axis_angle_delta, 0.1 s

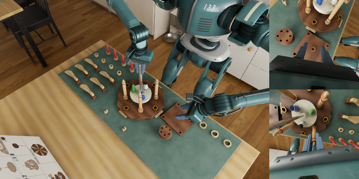R 427 -46 143, 0 0 -100, 43 -90 0, 14. L 429 210 70, 16 -60 -78, -96 -29 2, 46. Base. Camera 864 421 833, -39 -46 -79, -72 69 -5

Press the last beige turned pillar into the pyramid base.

right position: 0.0 0.0 -0.5; gripper: 0.0
